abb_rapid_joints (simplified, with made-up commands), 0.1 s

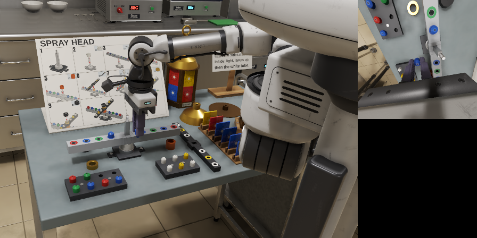R joints 70 106 -94 118 -77 78 -22, 659 -81 107, -1 1 -100, 93 -37 -1, 15. Torso joints 635. Base. Camera 45 507 590, 56 -69 -46, -75 -66 9
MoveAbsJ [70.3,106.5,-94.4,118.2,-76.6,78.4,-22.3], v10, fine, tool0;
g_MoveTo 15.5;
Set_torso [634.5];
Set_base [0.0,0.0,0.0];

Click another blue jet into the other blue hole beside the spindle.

MoveAbsJ [70.9,105.6,-95.2,111.3,-76.7,79.8,-29.6], v300, fine, tool0;
g_MoveTo 0.5;
Set_base [-0.2,0.0,0.0];
